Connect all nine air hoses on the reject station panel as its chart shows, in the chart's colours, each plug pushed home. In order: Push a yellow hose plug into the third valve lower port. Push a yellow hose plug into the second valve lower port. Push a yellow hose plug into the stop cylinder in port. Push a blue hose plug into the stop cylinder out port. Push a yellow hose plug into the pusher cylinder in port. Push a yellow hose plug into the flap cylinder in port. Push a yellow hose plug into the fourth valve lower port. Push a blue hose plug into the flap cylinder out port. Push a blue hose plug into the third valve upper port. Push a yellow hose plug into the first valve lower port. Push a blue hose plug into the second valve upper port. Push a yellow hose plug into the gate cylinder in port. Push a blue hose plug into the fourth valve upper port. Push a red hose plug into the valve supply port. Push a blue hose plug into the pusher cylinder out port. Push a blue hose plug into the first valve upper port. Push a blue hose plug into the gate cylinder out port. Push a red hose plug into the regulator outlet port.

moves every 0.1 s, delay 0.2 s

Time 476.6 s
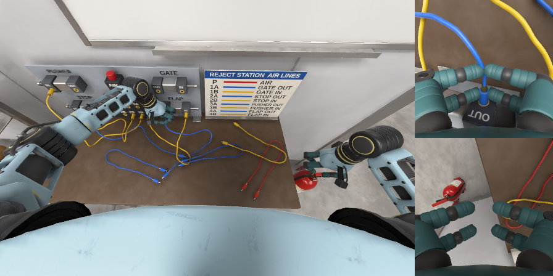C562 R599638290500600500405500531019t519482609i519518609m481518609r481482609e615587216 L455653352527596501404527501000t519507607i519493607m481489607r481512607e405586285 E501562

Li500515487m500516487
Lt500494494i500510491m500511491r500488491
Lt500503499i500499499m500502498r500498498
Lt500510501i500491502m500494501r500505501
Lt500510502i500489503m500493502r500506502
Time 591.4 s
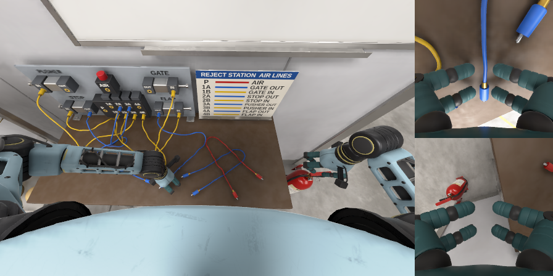C562 R599639290500600500405500531019t519482609i519518609m481518609r481482609e615587215 L459673288500600500574500432020t519518609i519482609m481482609r481518609e394581277 E501562

hold
Lt500496501i500504501m500504501r500496501
Lt500496501i500504501m500504501r500496501
Lt500496501i500504501m500499501r500501501
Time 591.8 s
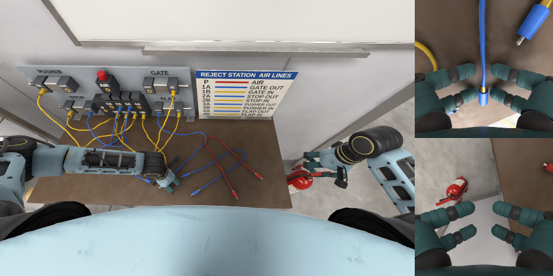C562 R599639290500600500405500531019t519482609i519518609m481518609r481482609e615587215 L459674288500600501574500432011t519513608i519486608m481486608r481514608e393581277 E501562

Lt500496501i500504501
Lt500496501i500504501
Lt500496501i500504501
Lt500496501i500504501
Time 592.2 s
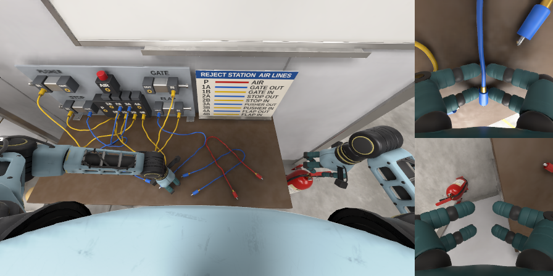C562 R599639290500600500405500531019t519482609i519518609m481518609r481482609e615587215 L459674288500600501574500432003t519509608i519490608m481486608r481513608e394581277 E501562

Lt500498499i500504498m500504499r500496499
Lt500494495i500511492m500512493r500488493
Lt500489490i500517485m500518486r500482486
Lt500488490i500518484m500517485r500483485
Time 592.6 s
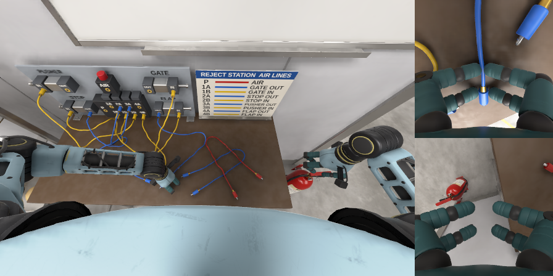C562 R599639290500600500405500531019t519482609i519518609m481518609r481482609e615587215 L459673288500600501574500432001t519508609i519490609m481486608r481513608e393581277 E501562

Lt500489491m500516487r500484487
Li500517486
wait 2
L498496499
L498490499
L499484499
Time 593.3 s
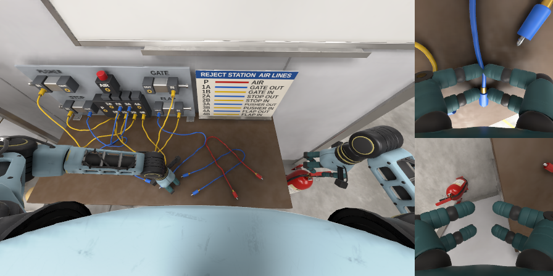C562 R599639290500600500405500531019t519482609i519518609m481518609r481482609e615587215 L459674288500600500574500432000t519507607i519491607m481488607r481511607e394581277 E501562

L500483499r500484487
L500488498
hold
L500498499
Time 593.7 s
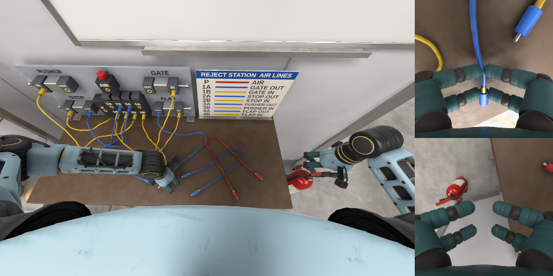C562 R599639290500600500405500531019t519482609i519518609m481518609r481482609e615587215 L459669287500600500574500432000t519507607i519491607m481488607r481511607e392579276 E501562

hold
hold
hold
hold
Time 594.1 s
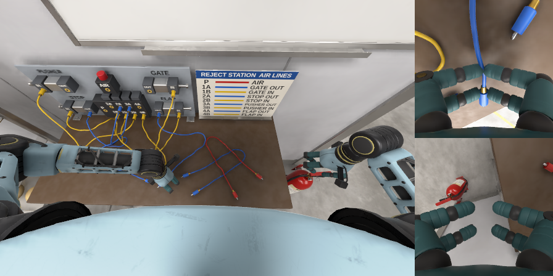C562 R599639290500600500405500531019t519482609i519518609m481518609r481482609e615587215 L459668287500600500574500432000t519507607i519491607m481488607r481511607e392579276 E501562

Lt500494495i500511491m500511492r500489492
Lt500503499i500500498m500502498r500498498
Lt500510502i500492502m500495502r500506502
Lt500511502i500490502m500494502r500507502
Lt500510502i500490502m500494502r500507502
Lt500504500i500495501r500504501
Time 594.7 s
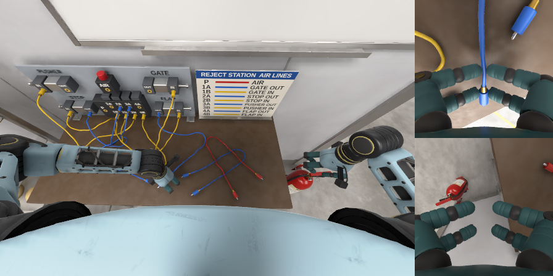C562 R599639290500600500405500531019t519482609i519518609m481518609r481482609e615587215 L459668287500600500574500432012t519515609i519486608m481485608r481515608e392579276 E501562

Lt500501500m500499500r500501500
L500499499t500499500
L500492499i500501500r500499500
L498485498t500499500
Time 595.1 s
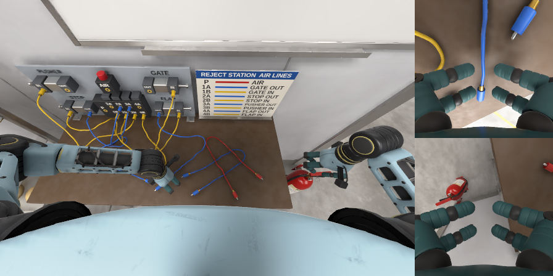C562 R599639290500600500405500531019t519482609i519518609m481518609r481482609e615587215 L459668287500600500574500432021t519519609i519481609m481482609r481519609e392579276 E501562

L493481492
L487483485499499500500
L484490481
L485497482
